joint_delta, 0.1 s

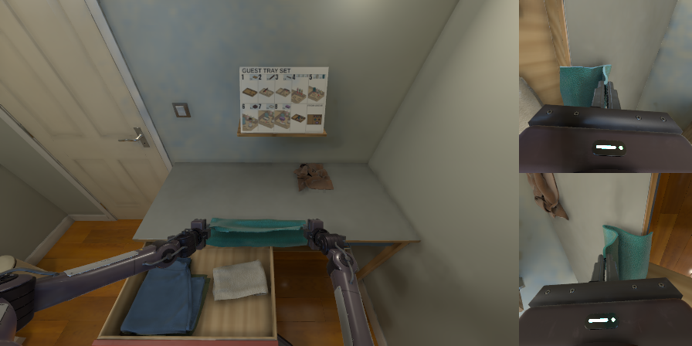R joints -7 -6 11 90 -17 -38 -90, 550 -212 890, 70 14 -70, -71 0 -71, 3. L joints 37 54 -84 92 4 -34 -6, 549 242 890, 71 -6 -70, 70 -1 71, 4. Torso joints 902. Base. Head 0 43. Camera 138 1 1618, 73 0 -68, 0 -100 0

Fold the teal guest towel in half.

R483501498494502523497497 L484495489491532506488496 B500500500
